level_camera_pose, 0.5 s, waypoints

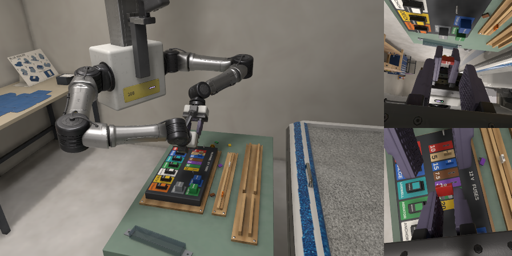R -20 556 983, 24 69 68, 95 -5 -29, 18. L -7 519 1031, -17 72 -67, 96 -5 -29, 36. Base. Camera 705, -1 44 90, 100 2 0
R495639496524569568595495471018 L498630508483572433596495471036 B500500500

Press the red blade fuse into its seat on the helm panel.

R495639496524570568595495471000 L498632506483572433596495471036
